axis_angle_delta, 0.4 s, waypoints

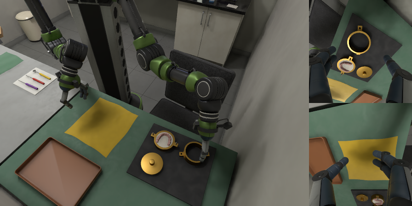R 447 83 139, 9 -4 -99, -93 36 -10, 58, tips 0 -38 145, 12 37 147, -12 37 147. L 576 643 146, 0 0 -100, 99 12 0, 113, tips 0 66 146, 12 -65 146, -12 -65 146. Base. Camera 914 519 779, -62 -10 -78, -15 99 0

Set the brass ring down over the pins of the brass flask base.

right position: 0.0 0.0 -0.1; gripper: 5.8; thumb: 0.0 0.0 0.0; index: 0.0 0.0 0.0; middle: 0.0 0.0 0.0
left position: -0.5 0.0 -11.2; gripper: 11.4; thumb: 0.0 0.0 0.0; index: 0.0 0.0 0.0; middle: 0.0 0.0 0.0
base: 0.0 0.0 0.0
